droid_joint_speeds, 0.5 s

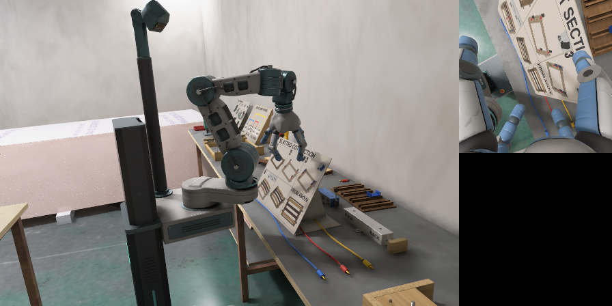R joints 44 -8 -32 127 -64 76 100, 366 -102 282, 13 16 -98, 30 -95 -12, 157, tips 0 -118 142, 93 0 158, 0 58 158, -41 0 157. Torso joints 573. Base. Camera -228 -1117 597, 33 91 -25, 93 -36 -7

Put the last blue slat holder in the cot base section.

[-0.01, 0.00, 0.00, 0.00, 0.01, 0.00, 0.00, 0.02, 0.000, 0.000, 0.000, 0.000, 0.000, 0.000, 0.000, 0.000, 0.000, 0.000, 0.000, 0.000, 0.000, 0.047, -0.002, -0.210]
